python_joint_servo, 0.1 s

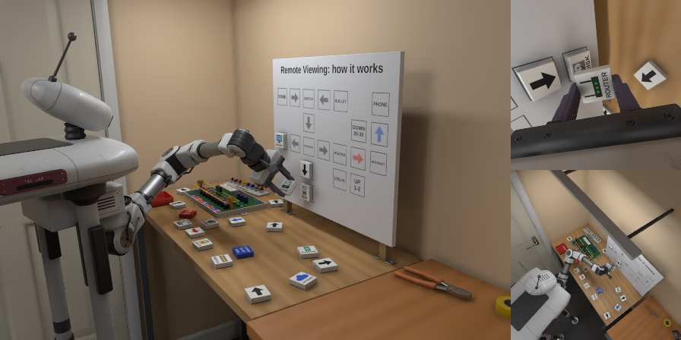R joints -23 113 64 111 104 95 9, 693 -288 155, 69 -17 -70, -70 8 -71, 49. Torso joints 434. Base. Camera -317 -1136 523, 70 68 -23, 69 -72 -3
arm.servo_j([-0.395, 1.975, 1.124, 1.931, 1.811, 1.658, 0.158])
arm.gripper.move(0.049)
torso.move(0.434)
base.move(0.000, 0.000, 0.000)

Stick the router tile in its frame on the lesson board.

arm.servo_j([-0.313, 1.992, 1.131, 1.956, 1.977, 1.672, 0.114])
arm.gripper.move(0.041)
